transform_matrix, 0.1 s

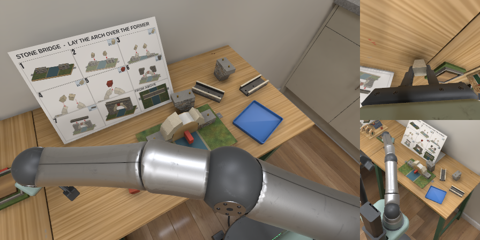R 590 614 33, 42 28 -86, -55 84 0, 31. Camera 247 386 598, 48 -29 -82, -48 -88 3
matrix: -0.720 -0.549 0.423 0.590 -0.475 0.836 0.276 0.614 -0.506 -0.002 -0.863 0.033; gripper: 0.031

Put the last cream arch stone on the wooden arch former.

matrix: -0.721 -0.549 0.423 0.567 -0.475 0.836 0.275 0.590 -0.504 -0.002 -0.863 0.048; gripper: 0.022
